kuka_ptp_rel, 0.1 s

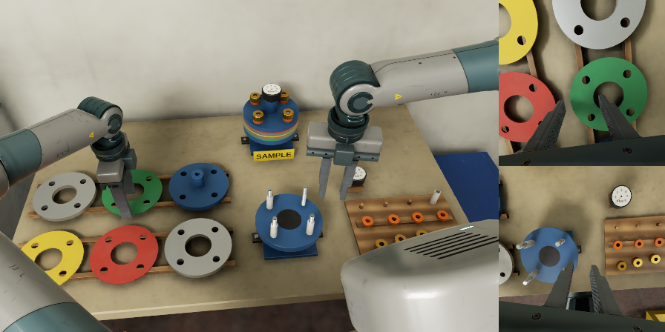R joints 114 28 -100 116 -71 82 -78, 498 -82 1012, 0 0 -100, -29 -96 0, 31. L joints 108 48 -119 91 -78 74 -56, 648 361 891, 0 0 -100, 100 -8 0, 62. Torso joints 642. Camera -33 176 1688, 68 -11 -73, -17 -99 -1

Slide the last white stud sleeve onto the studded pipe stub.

R: PTP_REL {A1 -0.39, A2 2.66, A3 -0.69, A4 0.41, A5 -1.05, A6 0.68, A7 -1.71}
